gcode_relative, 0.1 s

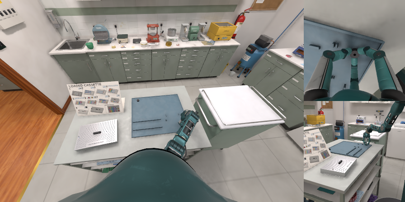R 517 -258 23, 0 0 -100, -99 11 0, 18, tips 0 -16 152, 16 9 152, -15 9 152. Base. Camera 106 2 828, 63 2 -78, 3 -100 0

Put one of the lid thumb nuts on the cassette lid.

G91 G1 X0.0 Y0.0 Z14.9 A0.0 B0.0 C0.0 S3.0
